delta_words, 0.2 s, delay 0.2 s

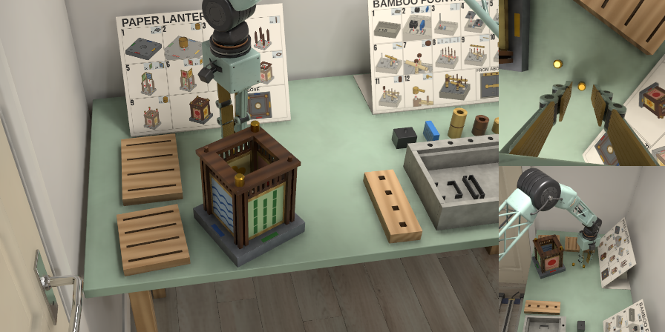R -46 953 1203, 0 100 0, -57 0 82, 41. Base. Camera 1019, -1 66 75, 100 1 0

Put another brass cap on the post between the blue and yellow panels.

R down 18 near 1 tipaway 0 B500500500
